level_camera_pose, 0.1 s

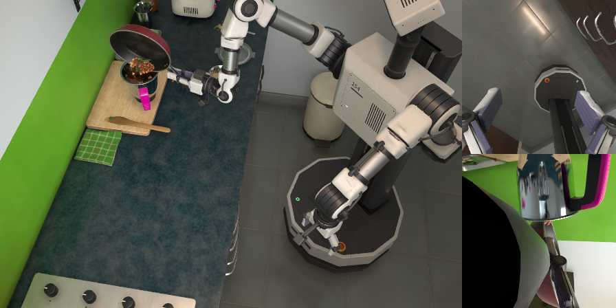R -207 1208 1171, -92 0 40, -40 -7 -91, 14. L 250 1195 526, 0 100 0, -58 0 81, 96. Camera 1384, 0 83 56, 100 0 0
R448802543408500540460493409014 L563799382500600500442500581096

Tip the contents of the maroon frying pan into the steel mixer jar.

R447802543408498539461502408001
